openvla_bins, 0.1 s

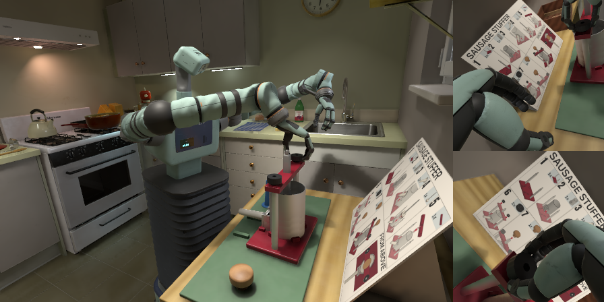R 206 17 718, 5 96 28, 92 6 -38, 27, tips 12 19 104, 17 59 105, 3 58 104. L 351 -93 920, -27 95 18, -27 -25 93, 39, tips 13 -13 104, 18 -65 106, 4 -65 105. Base. Camera 448, -6 -96 -28

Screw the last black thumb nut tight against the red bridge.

128 128 128 130 166 139 38 128 125 129 128 130 128 128 129 128 128 128 128 128 128 128 126 128 128 128 128 128 128 128 128 128 128 128 128
